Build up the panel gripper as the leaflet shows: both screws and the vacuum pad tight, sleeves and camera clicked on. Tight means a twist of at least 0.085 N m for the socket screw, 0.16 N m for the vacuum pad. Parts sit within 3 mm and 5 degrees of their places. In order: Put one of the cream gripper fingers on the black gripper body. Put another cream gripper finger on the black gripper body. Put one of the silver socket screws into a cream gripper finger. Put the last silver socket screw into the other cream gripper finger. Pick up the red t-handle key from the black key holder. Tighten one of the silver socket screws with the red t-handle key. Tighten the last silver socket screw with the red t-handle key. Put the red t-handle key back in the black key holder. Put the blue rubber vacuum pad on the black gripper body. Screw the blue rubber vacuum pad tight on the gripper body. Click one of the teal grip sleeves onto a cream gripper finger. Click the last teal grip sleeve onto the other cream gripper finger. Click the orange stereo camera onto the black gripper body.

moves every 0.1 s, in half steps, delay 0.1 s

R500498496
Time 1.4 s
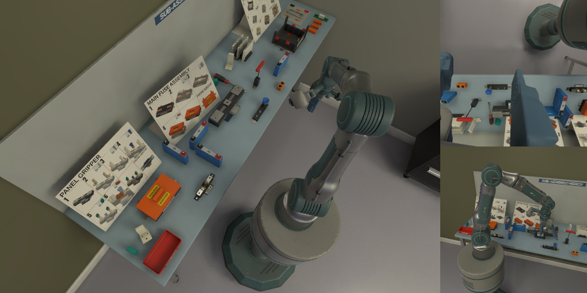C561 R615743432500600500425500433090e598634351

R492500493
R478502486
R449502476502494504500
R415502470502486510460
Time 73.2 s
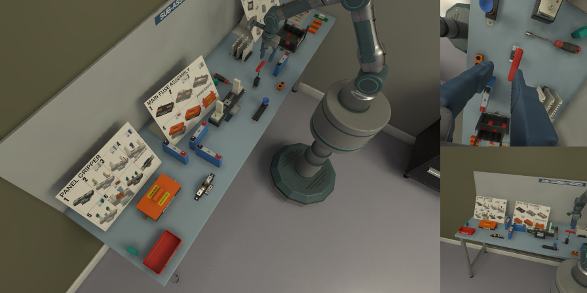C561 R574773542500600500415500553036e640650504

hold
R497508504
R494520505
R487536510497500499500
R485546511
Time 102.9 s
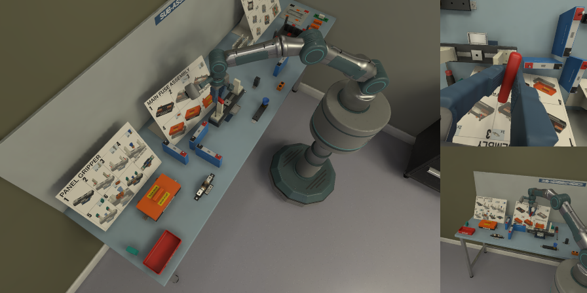C561 R508767461501600500421501438017e601685468

R502500508501624502500
R503500507500624500500
R504500509500622500500
R508500507500622500500
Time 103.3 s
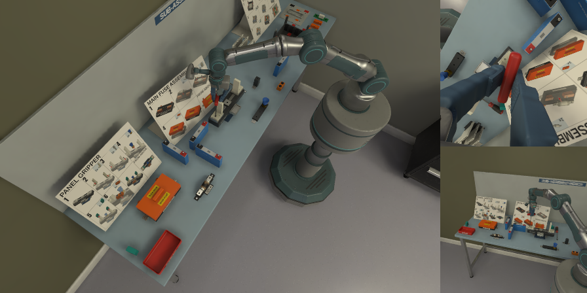C561 R508767463500600500402500521017e601686469

R510500506500620500500
R509500505500598500500
R508500503500572500500
R505500502500540500500
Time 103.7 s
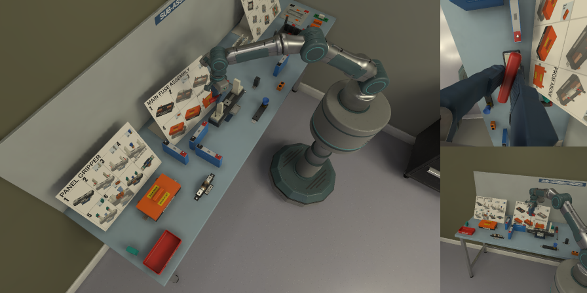C561 R508767464500600500448500585017e602684470

hold
hold
hold
R504494500
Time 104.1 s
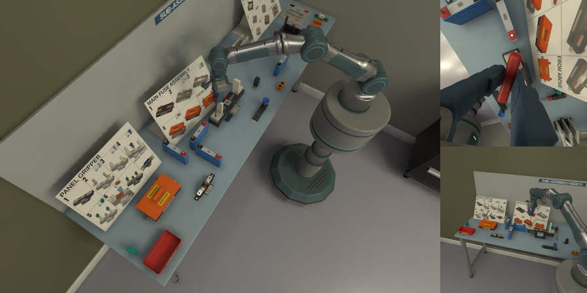C561 R509767464500600499464501593017e602684470

R504488500502494499500
R504484498502474499500
R502488499502448499500
R500492496500416500500
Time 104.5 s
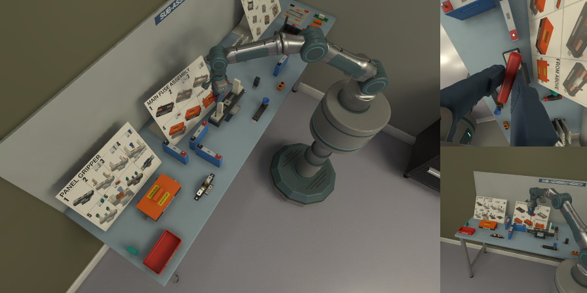C561 R509766464501600500453500588017e602684470

R499496494500392500500
R498496492500380500500
R500496491498378501500
R503496492498378501500
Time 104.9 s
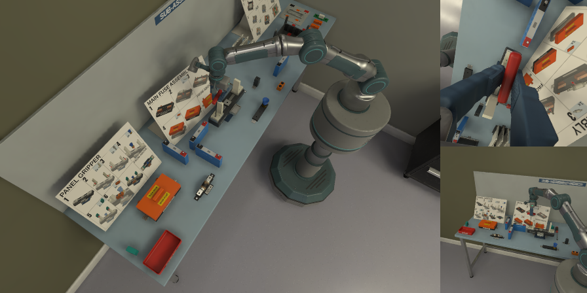C561 R508766463501600501405501531017e601685469

R506498493498378501500
R507498492498378501500
R509496491500378500500
R510496493500378500500
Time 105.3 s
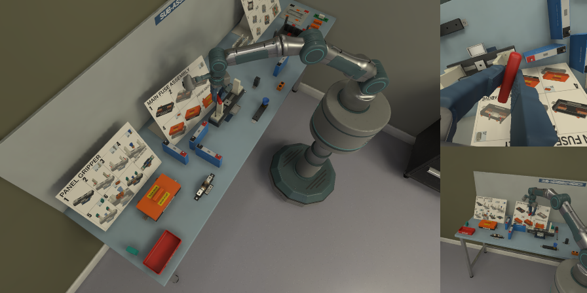C561 R508766461500600500415500447017e602685468

R511496495500378500500
R512496497498378501500
R513496498500376500500
R514496502500376500500
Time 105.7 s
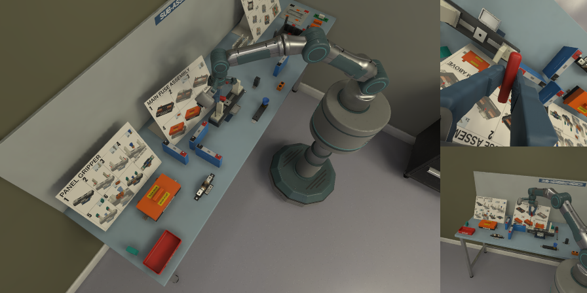C561 R509766460499600500486500401017e603682468

R512496503499378498500
R512496506499378498500
R512498506500376500500
R510498506500376500500
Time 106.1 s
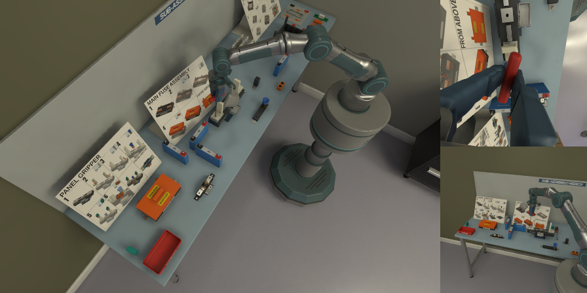C561 R511766461500600499568500426017e604680468

R508496507502378499500
R504496509502378499500
R502498510502378499500
R502498510500376500500
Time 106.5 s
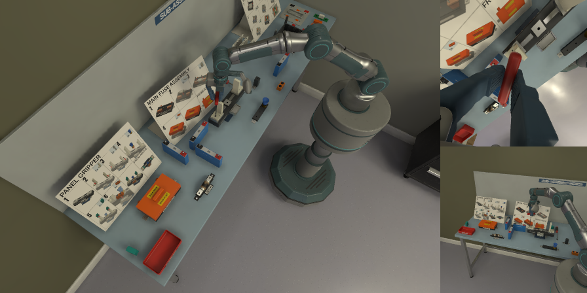C561 R512766463500600499600500505017e604680469

R502496508501380502500
R500496504501402502500
R499496503501428502500
R501498502500460500500
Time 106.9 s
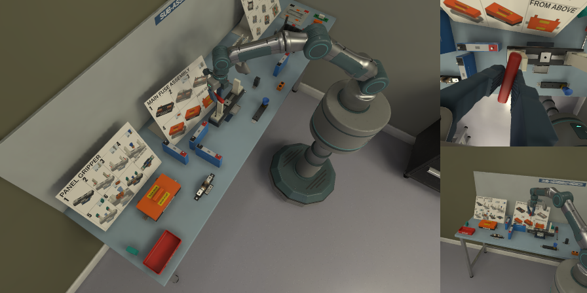C561 R511766464500600499568500573017e604680470

hold
hold
R504496498501500502500
R504502498
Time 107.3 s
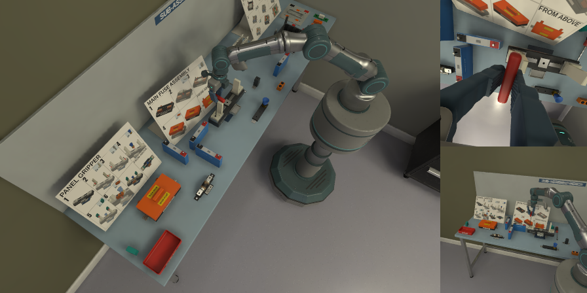C561 R511766464501600499559500581017e604681470

R504508500500498500500
R504508500
hold
hold
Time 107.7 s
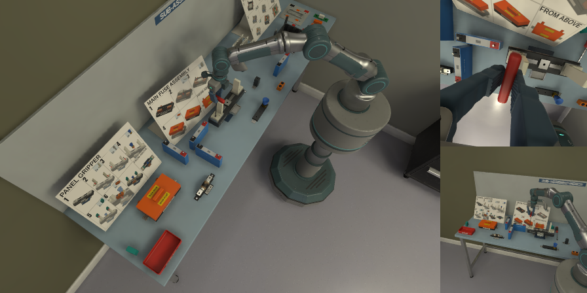C561 R511767464500600500558500581017e604681470

R506500499499524498500
R508500498499550498500
R509500496500580500500
R510500493500600500500
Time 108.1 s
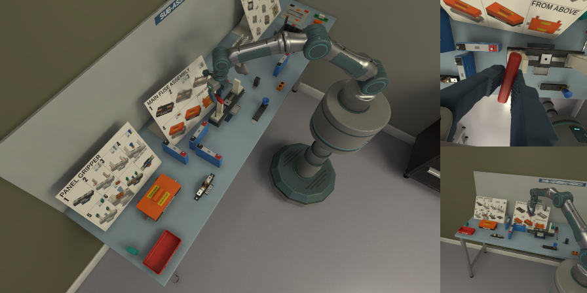C561 R511767464500600500575501566017e604681470

R507500492499612498500
R506500493497614499500
R505500491497614499500
R505500491498614501500
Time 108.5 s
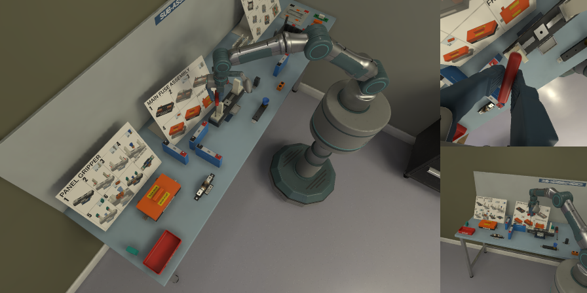C561 R512767462500600500600500493017e604680469

R503500492498614501500
R501500493498614501500
R497500495497614499500
R497500495498614501500
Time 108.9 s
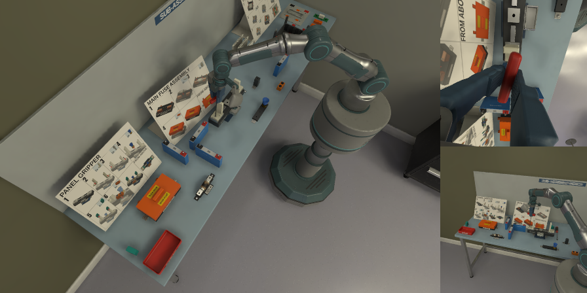C561 R511767461499600501563501422017e604680468

R496500495498614501500
R496500497499614503500
R496500500498614501500
R496500502498614501500
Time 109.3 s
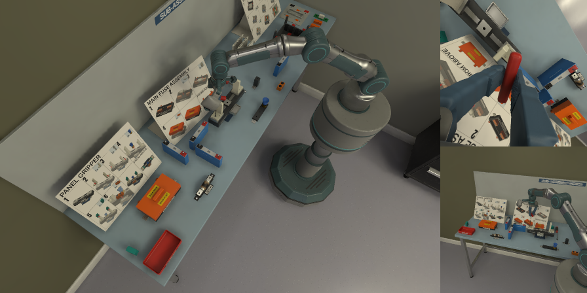C561 R509767460500600501487501401017e603683467

R496500502500614500500
R497500504501614502500
R498500505501614502500
R501500506501614502500
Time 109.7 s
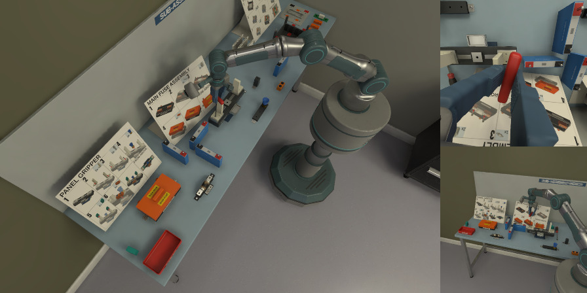C561 R508767461500600501419501442017e601685468

R502500508500614500500
R502500508500614500500
R504500509500614500500
R506500508500614500500
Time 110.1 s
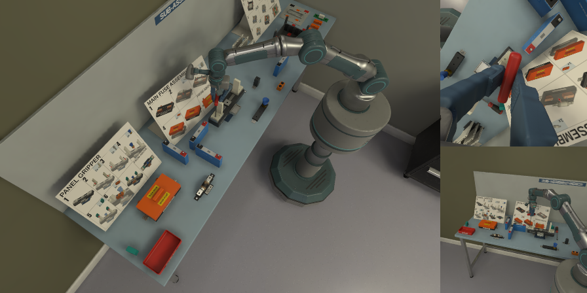C561 R507767463501600500402501519017e601686469

R508500507500614500500
R510500506502612499500
R509500505502592499500
R508500503502566499500
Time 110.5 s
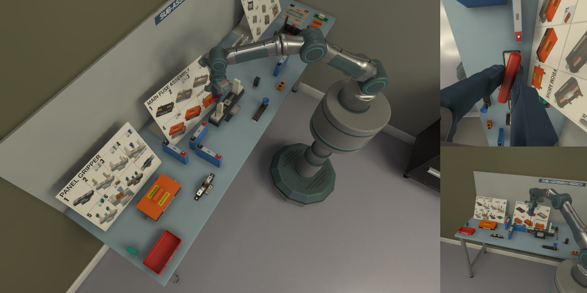C561 R508767464500600500446500584017e602685469

R507500501500536500500
R507500501500514500500
hold
R504500500
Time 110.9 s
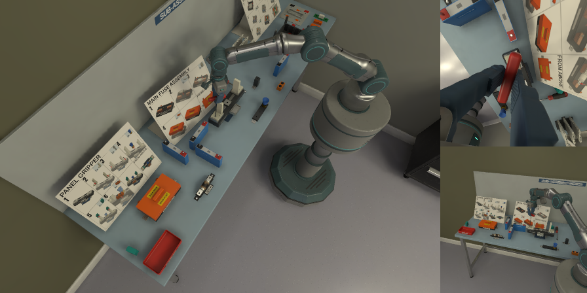C561 R509767464500600500466500594017e602683470

hold
R504494500
R504488500502494499500
R504484498502474499500
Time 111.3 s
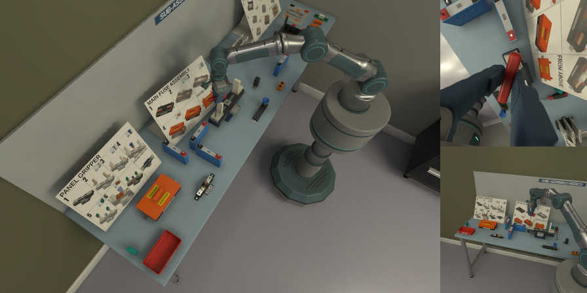C561 R509767464500600500466500594017e602684470

R502486499502448499500
R500494496500416500500
R497496495500392500500
R498496492498380501500
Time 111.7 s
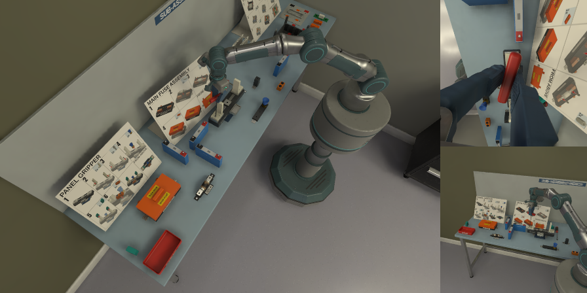C561 R508766464501600500429500570017e602685469

R501496493498378501500
R503496492498378501500
R505496491501378502500
R506498490501378502500
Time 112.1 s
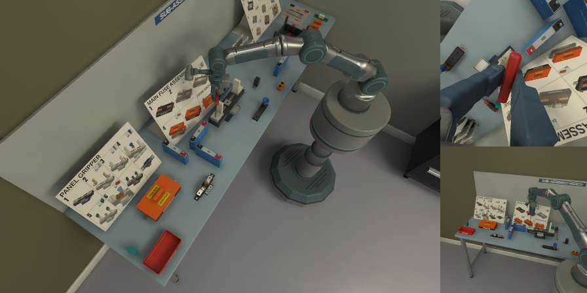C561 R507766462500600500400501490017e601685468

R509496491500378500500
R511496495499378498500
R512496497497378499500
R512496497498376501500
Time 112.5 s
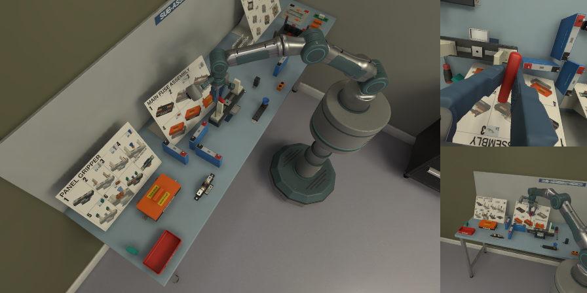C561 R508766461500600501444501417017e602684468

R513496498500376500500
R513496500500378500500
R513498500499378498500
R511496504500378500500
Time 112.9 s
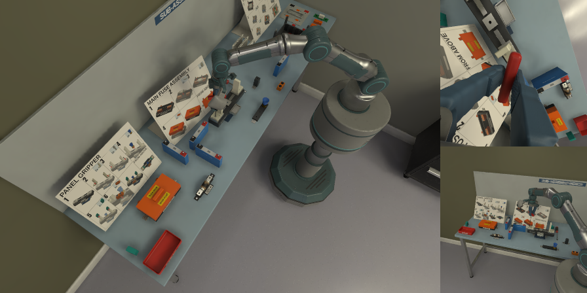C561 R510766460499600500528500404017e604681468

R510498506502376499500
R511496508502376499500
R509498509502376499500
R506496508500378500500
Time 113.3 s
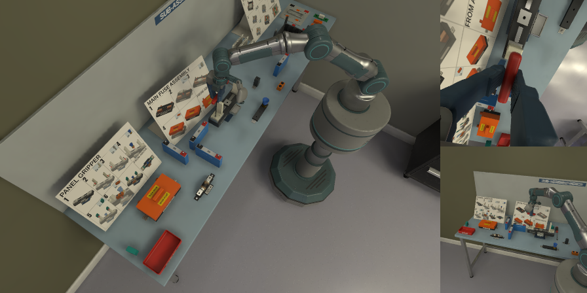C561 R512766462500600500592500461017e604680468

R502496510500378500500
R500496509500378500500
R500498509502380499500
R501498506503400501500
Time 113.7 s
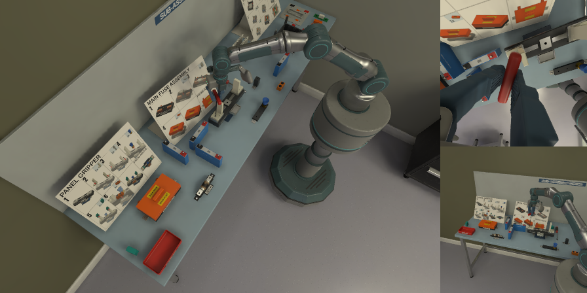C561 R511766463501600499589500545017e604680469

R502498504501428502500
R503496501501462502500
R503496501500486500500
hold
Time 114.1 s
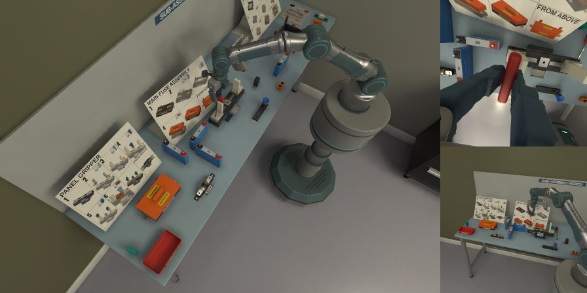C561 R511766464500600500561500579017e604681470

R504498498
R504502498
R504506500498498501500
R504506500
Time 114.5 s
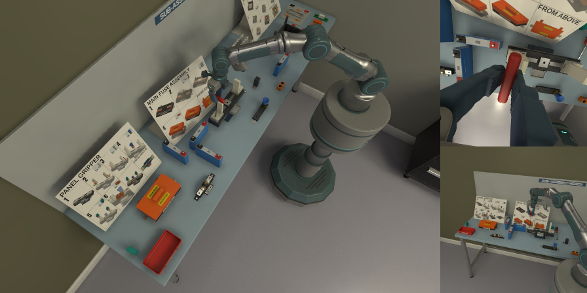C561 R511767464501600500561500579017e604681470

R504506500500500500500
hold
hold
R504500500
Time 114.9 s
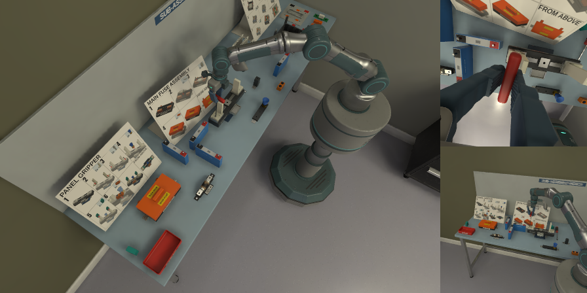C561 R511767464500600500560500580017e603681470

R504492500
R503492501
R502492499499500503500
hold
hold
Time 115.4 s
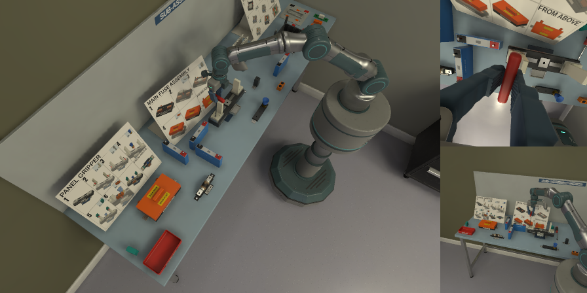C561 R511766464500600499560500580017e604681470

R504504500
R504510500
R504510500
hold
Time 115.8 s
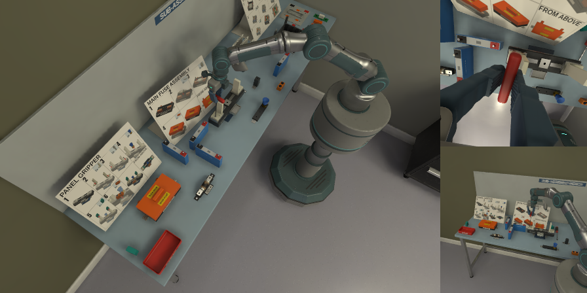C561 R511767464500600499560501580017e604681470

hold
R504500498500524500500
R505500497500550500500
R507500497500582500500
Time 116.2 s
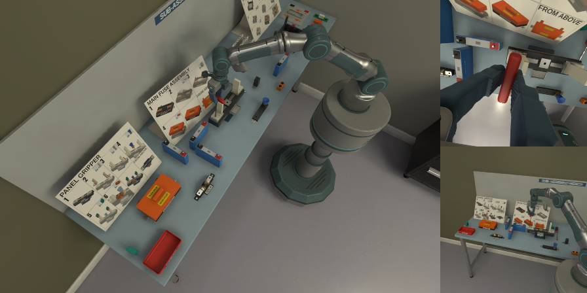C561 R511767464500600500564501576017e604681470

R508500494498606501500
R507500492498618501500
R505500491498620501500
R503500492498620501500
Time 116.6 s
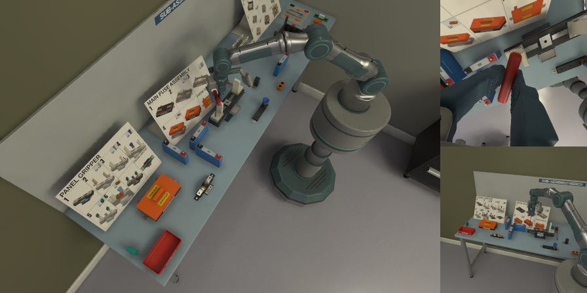C561 R512768463499600500598501518017e604680469

R501500493498620501500
R499500494498620501500
R499500494498614501500
R500500496498588501500
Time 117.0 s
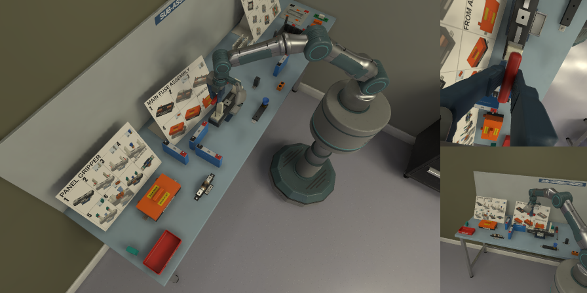C561 R511768461500600501578501438017e604681468

R501500497501558502500
R501500497501542502500
R501500497500540500500
R500500500498540501500
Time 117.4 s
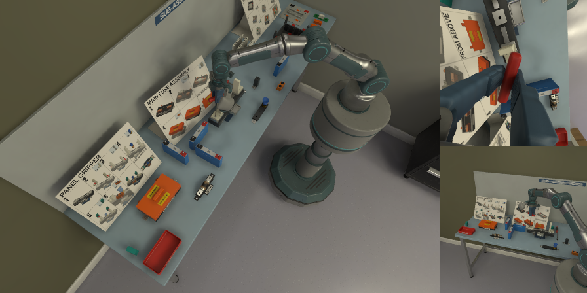C561 R510768461500600501539501408017e603682467

R500500500498544501500
R499500498501572502500
R497500499501600502500
R496500500501616502500
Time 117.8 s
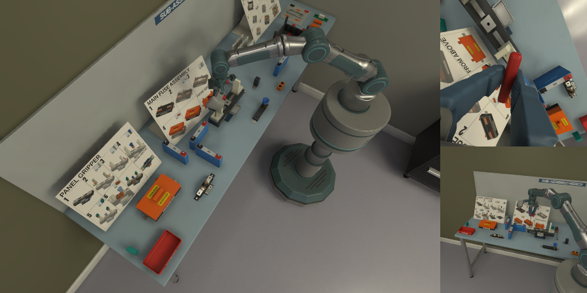C561 R510768461500600501503501400017e603683467

R495500504498620501500
R496500506500620500500
R498500505501616502500
R500500504501596502500
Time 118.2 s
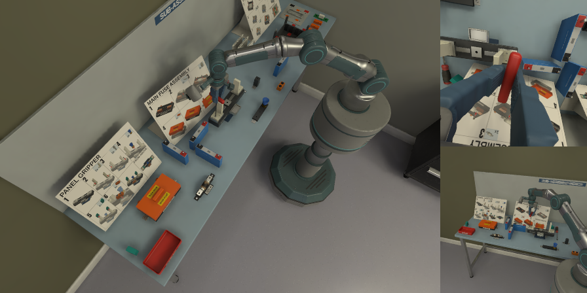C561 R508768461501600500428501431017e601686468

R502500504501572502500
R502500504500554500500
R504500503500546500500
R504500503500542500500
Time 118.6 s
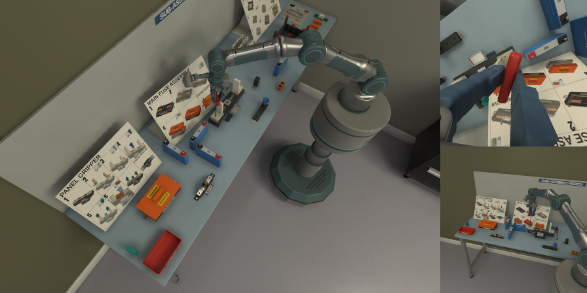C561 R507768462501600500402501480017e601687468

R504500503501540502500
R504500503500540500500
R504500505500540500500
R504500505500540500500
